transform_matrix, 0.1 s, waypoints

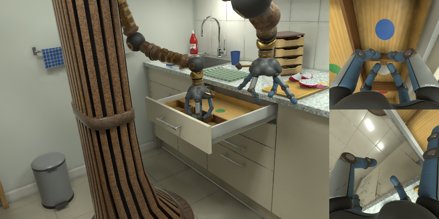R 485 -411 984, 1 0 -100, 100 1 1, 62, tips 0 -41 172, 143 0 160, 0 40 172, -146 0 158. L 374 -88 826, 2 -1 -100, -69 -73 -1, 36, tips 0 28 179, 27 0 178, 0 -28 179, -28 0 179. Base. Camera -485 -1205 1413, 47 81 -35, 85 -53 -8
right matrix: -0.006 1.000 0.006 0.485 1.000 0.006 -0.001 -0.411 -0.001 0.006 -1.000 0.984; gripper: 0.062; thumb: 0.000 -0.041 0.172; index: 0.143 0.000 0.160; middle: 0.000 0.040 0.172; ring: -0.146 0.000 0.158
left matrix: 0.725 -0.688 0.016 0.374 -0.688 -0.725 -0.005 -0.088 0.016 -0.007 -1.000 0.826; gripper: 0.036; thumb: 0.000 0.028 0.179; index: 0.027 0.000 0.178; middle: 0.000 -0.028 0.179; ring: -0.028 0.000 0.179
base: 0.000 0.000 0.000

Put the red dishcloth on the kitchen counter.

right matrix: -0.006 1.000 0.011 0.485 1.000 0.006 -0.005 -0.410 -0.005 0.011 -1.000 0.983; index: 0.147 0.000 0.157
left matrix: 0.718 -0.696 0.016 0.374 -0.696 -0.718 0.003 -0.088 0.009 -0.013 -1.000 0.872; thumb: 0.000 0.027 0.179; index: 0.028 0.000 0.178; ring: -0.027 0.000 0.179
